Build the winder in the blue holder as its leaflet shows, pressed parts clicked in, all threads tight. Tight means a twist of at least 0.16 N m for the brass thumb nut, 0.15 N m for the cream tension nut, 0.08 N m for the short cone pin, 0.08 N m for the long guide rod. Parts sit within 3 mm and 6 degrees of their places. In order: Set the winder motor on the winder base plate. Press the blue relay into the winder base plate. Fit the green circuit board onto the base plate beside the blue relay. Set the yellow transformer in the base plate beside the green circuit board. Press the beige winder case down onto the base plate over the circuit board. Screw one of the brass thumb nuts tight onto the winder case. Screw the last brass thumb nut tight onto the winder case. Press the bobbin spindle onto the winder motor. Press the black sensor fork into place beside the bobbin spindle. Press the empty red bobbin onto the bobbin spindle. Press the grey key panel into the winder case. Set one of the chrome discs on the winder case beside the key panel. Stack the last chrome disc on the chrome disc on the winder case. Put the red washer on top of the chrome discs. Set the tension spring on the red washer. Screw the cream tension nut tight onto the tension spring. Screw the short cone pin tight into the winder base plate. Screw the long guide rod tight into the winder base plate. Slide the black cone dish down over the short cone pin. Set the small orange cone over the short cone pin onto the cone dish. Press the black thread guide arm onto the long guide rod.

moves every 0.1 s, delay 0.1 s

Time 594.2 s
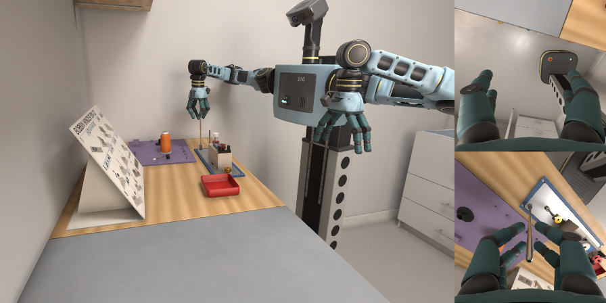C517 R473556577500600499591500458014t518485631i519515632m481513631r481486631e514511641 L582546429500600500449500586112t519566631i519434631m481434631r481566631e655514428

R512500502500432500500t500505500i500494500m500496501r500504501
R511500503500432500500m500496501r500504501
R508500503500455500500t500505500i500494499m500496500r500504500
R501499501500496500500t500505500i500494500m500495500r500505500
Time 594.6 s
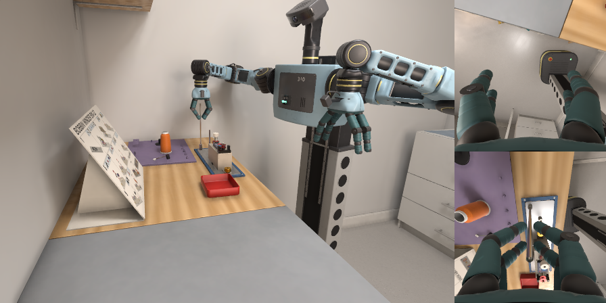C517 R477556577500600500594500533007t518488631i519511632m481512631r481488631e516510642 L582546429500600500449500586112t519566631i519434631m481434631r481566631e655514428

R495499499500535500500t500503500i500499500m500494500r500506500
R492500498500558500500t500500499
R490500499500566500500t500503499i500494498m500498499r500502499
R490500501500568500500t500507497i500487495m500492496r500508496
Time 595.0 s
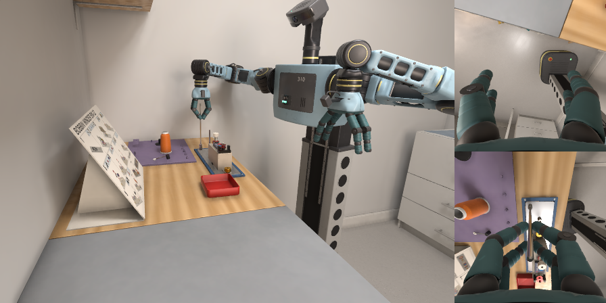C517 R476556577500600500598500520004t518490632i519510632m481507632r481493632e515510642 L582547429500600500449500586112t519566631i519434631m481434631r481566631e655514428

R491499503500568500500t500511495i500482491m500487492r500513492
R491499505500568500500t500512495i500481491m500486492r500514492
R492499507500568500500
R494499508500568500500i500482491
